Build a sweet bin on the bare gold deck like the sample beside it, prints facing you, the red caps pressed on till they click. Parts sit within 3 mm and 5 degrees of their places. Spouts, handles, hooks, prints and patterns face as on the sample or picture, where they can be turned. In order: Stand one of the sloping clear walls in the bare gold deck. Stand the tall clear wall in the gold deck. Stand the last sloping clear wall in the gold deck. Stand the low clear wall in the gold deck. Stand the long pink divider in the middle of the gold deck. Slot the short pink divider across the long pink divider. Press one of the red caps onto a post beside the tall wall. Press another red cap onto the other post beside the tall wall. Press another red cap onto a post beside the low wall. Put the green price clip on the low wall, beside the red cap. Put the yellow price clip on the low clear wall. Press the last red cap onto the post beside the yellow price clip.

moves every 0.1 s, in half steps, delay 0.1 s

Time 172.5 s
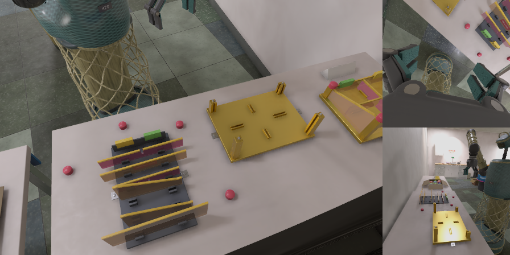C555 R484597421500600500425500434112e374489418

hold
B504500502
B515500506
B529500511
B542501515
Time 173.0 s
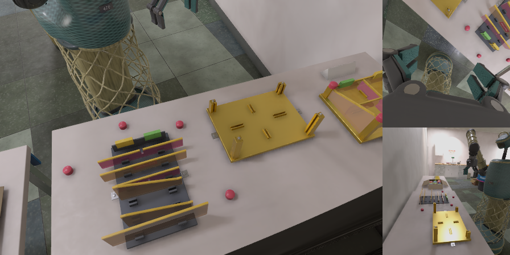C555 R488597420500600500426500433112e377489416

B550501519
B555501519
B556501519
B551501519
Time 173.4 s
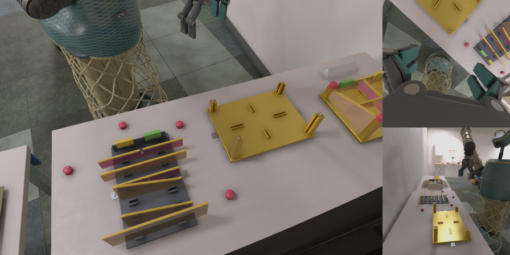C555 R513597408500600500430500428112e403489397

B542501516
B531500511
B517500505
hold
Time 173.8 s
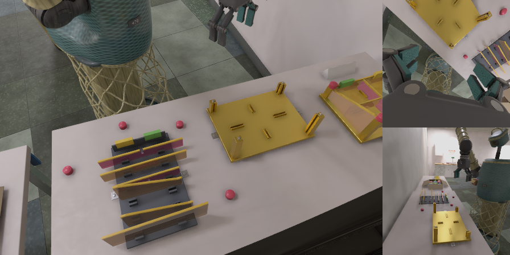C555 R527598403499600500433500426112e416490389

hold
hold
hold
hold
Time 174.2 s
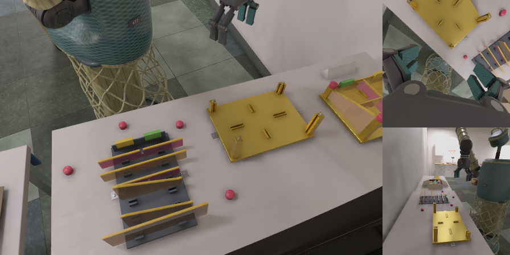C555 R527597403500600500433500426112e418489388

hold
R499498502500500500460
R499494497500498500460
R495492490500498500460
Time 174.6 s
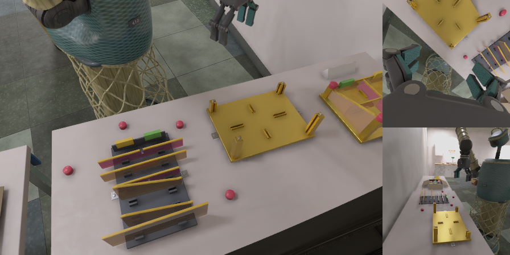C555 R527597403500600500433500426100e418490388

R487492472500492500460
R478494453500486500460
R469504430500482500464e461520449
R461514416500478500500e455528438
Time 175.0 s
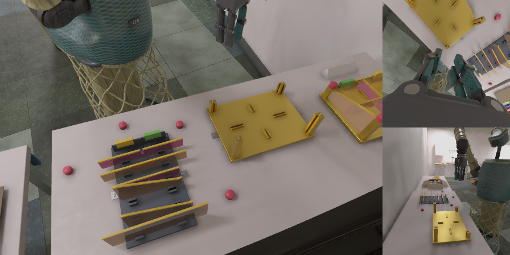C555 R523596395500600500439500421020e413490384

R458520406500476500500e451534435
R456524405500474500500e450536437
R458528406500472500500e452538438
R458530406497474501500e451540443
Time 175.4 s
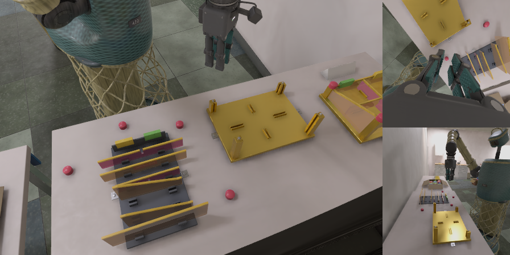C555 R514601375500600501455501411020e402498370

R458530406497474501500
R457532408500474500500
R458532406500474500500
R458534406497474501500e456546453
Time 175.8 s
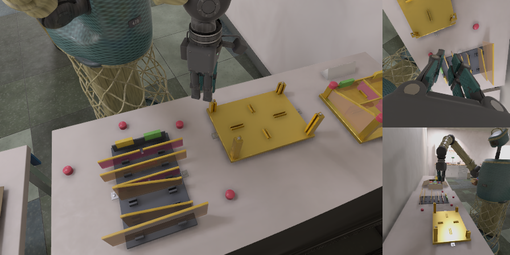C555 R504608354500600501474501403020e392507357

R460536407497474501500e456550453
R460536407500476500500e458548459
R458538406500476500500e462546463
R460538407497474501500e463548465
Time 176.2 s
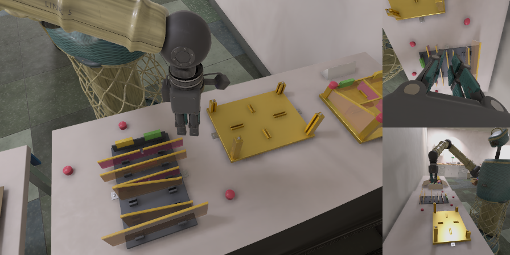C555 R495616333500600501493501400020e382518347

R460540410497474501500
R460540410498476499500
R459542412498476499500e471548472
R460544415499476502500e475550472
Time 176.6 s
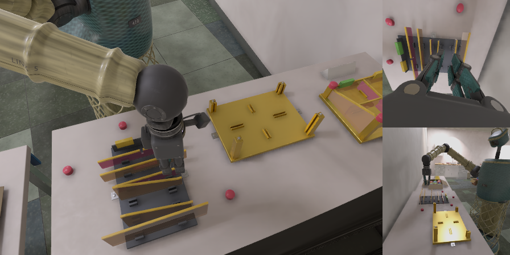C555 R486625313501600500513500401020e374528340

R465546418499478502500
R470546428498480499500
R477540447498484499500
R486530467498490499500
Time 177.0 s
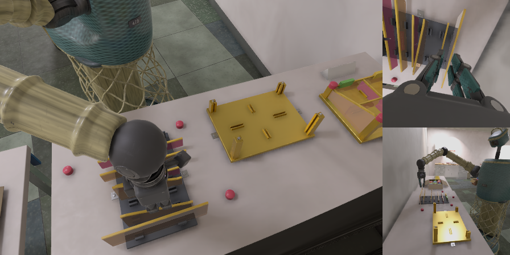C555 R478635296500600501529501404020e370539334

R494520484
R498510496
R502502501
hold
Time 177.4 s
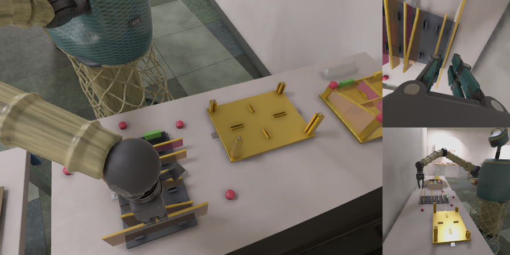C555 R476639292500600500532500405020e369542333

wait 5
R501498503
hold
R502498501
hold
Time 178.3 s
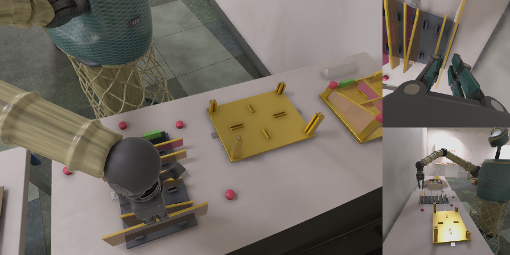C555 R476639292500600500531500405020e369542333

hold
R499514502
R498530499499498502500e503516492
R498542496
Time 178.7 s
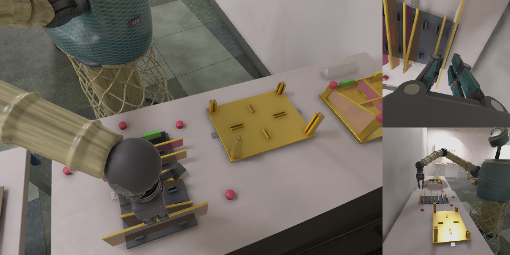C555 R476640292500600500531500405020e370542333

R496546495
R497544498
R499542502
R501538503
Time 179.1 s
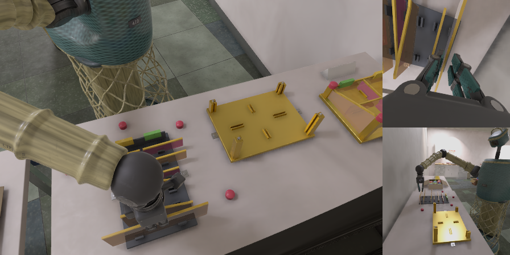C555 R476650291500600500532500405020e371546331

R502530501
R500516500
hold
hold
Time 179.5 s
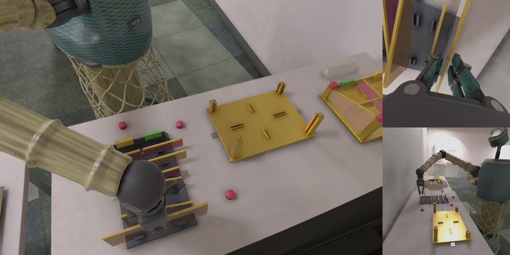C555 R475657291499600500532500405020e373548330

R501498503500500500480
hold
hold
hold
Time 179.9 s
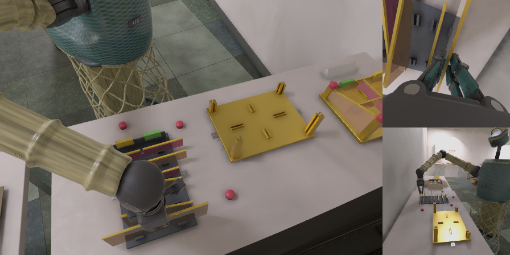C555 R475657291500600500532500405004e373548330

hold
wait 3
R502492501
R502484501e493500500
R502464501e488492504
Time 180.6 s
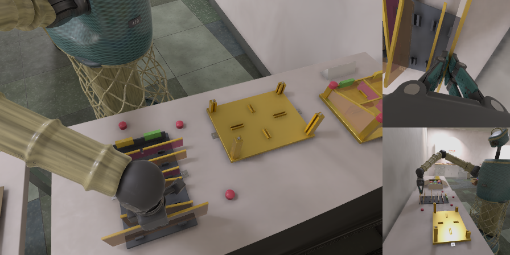C555 R476656291500600500532500405004e373547330

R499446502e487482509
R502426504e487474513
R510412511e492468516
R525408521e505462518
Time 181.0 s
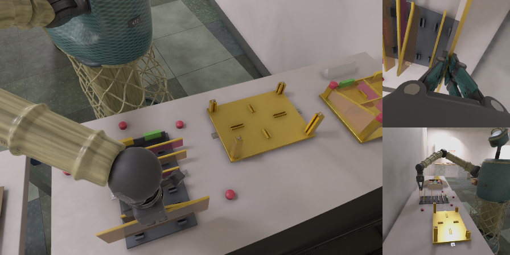C555 R476643291500600500532500405004e370544332

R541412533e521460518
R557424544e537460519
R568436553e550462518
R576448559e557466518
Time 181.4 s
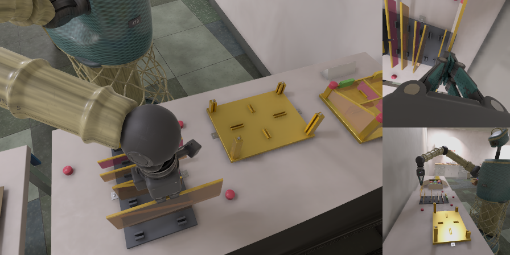C555 R486625299500600500532500405000e374536336

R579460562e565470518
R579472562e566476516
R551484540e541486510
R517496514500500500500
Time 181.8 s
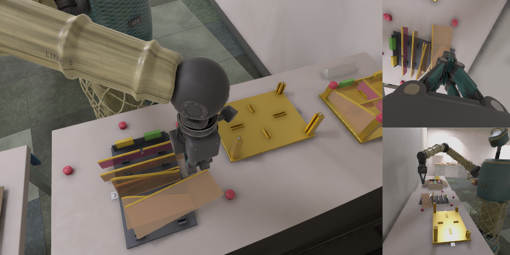C555 R503617312499600499532500405000e388529340

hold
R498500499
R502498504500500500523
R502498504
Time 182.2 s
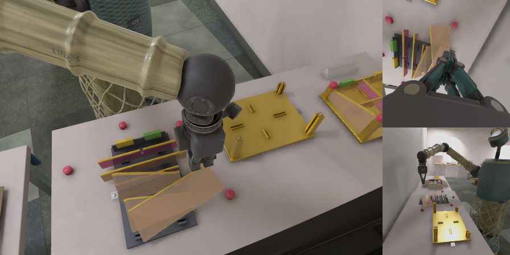C555 R503617312499600500532500405000e390528340

hold
hold
hold
hold
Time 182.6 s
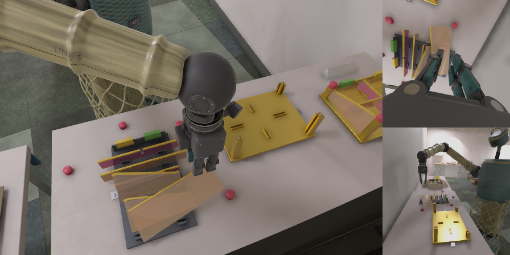C555 R503617312499600499532500405023e390528340

hold
hold
hold
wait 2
R499500502
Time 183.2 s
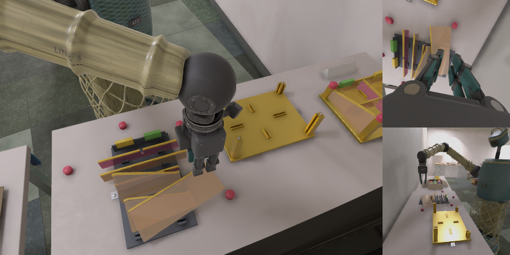C555 R503617313499600499532500405023e390528340

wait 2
R499498502500500500492
R496492502
R491488503496500500500
R474494512491500496500
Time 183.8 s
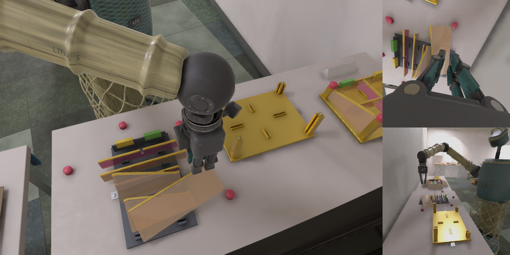C555 R503616313499600499532500405015e389528340

R452504519483500494500
R432522525477500492500e420482513
R421538530473500490500e413486513
R416552531470500491500e414490516
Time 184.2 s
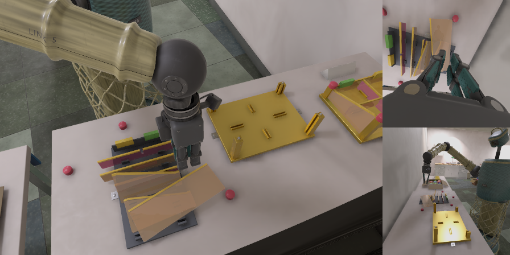C555 R491619317504599485532484407015e372523344

R416558531470500491500e423492517
R416562531470500491500e432498513
R418564531470500491500e440504509
R421568530472500492500e450516501
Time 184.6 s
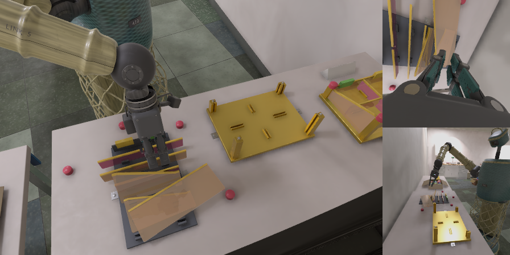C555 R474630323511593465530463412015e360522346

R425568528474500493500e456530491
R432568525477500492500e463542483
R441566522478500493500e473548475
R459556516484500495500e486544477
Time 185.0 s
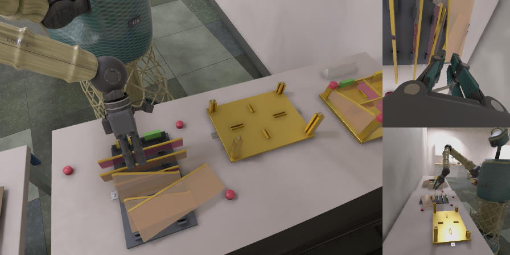C555 R456647330519582446527443422015e347532343

R476544511489500498500e497536479
R488528507e504522486
R496514502
R499504502
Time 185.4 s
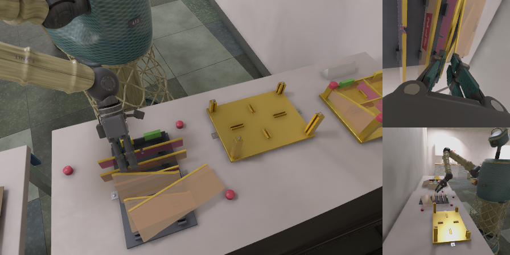C555 R451656331520578441526437426015e347537340

hold
hold
hold
hold
R506508494500502500500
